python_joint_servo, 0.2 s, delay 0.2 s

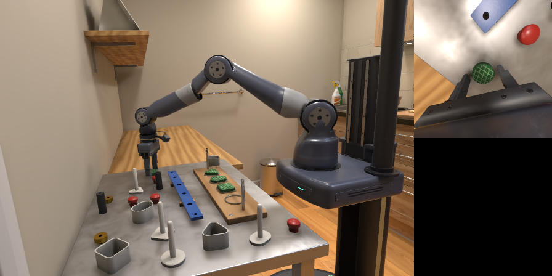R joints 28 67 45 0 68 -4, 609 -298 17, 0 0 -100, 42 91 0, 65. Torso joints 529. Base. Camera 644 725 342, -26 -95 -20, -96 27 -6
arm.servo_j([0.497, 1.167, 0.787, 0.000, 1.185, -0.069])
arm.gripper.move(0.065)
torso.move(0.529)
base.move(0.000, 0.000, 0.000)

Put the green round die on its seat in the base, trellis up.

arm.servo_j([0.496, 1.168, 0.785, 0.000, 1.188, -0.067])
arm.gripper.move(0.021)
